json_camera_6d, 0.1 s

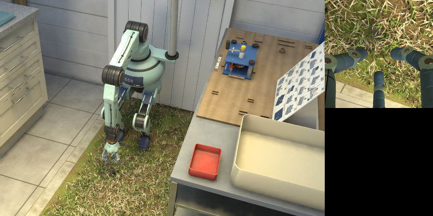R -313 321 2224, -7 80 60, -29 56 -78, 42, tips 0 -29 147, 25 14 146, -25 15 147. Base. Camera 1755, 8 -80 -59
{"arm": {"position": [-0.313, 0.321, 2.224], "rotation": [0.955, 0.229, -0.188, -0.287, 0.560, -0.777], "gripper": 0.042, "thumb": [0.000, -0.029, 0.147], "index": [0.025, 0.014, 0.146], "middle": [-0.025, 0.015, 0.147]}, "base": [0.000, 0.000, 0.000]}

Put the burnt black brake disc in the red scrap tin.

{"arm": {"position": [-0.316, 0.356, 2.255], "rotation": [0.955, 0.230, -0.188, -0.287, 0.555, -0.781], "gripper": 0.041, "thumb": [0.000, -0.029, 0.147], "index": [0.025, 0.014, 0.147], "middle": [-0.025, 0.015, 0.147]}, "base": [0.000, 0.000, 0.000]}
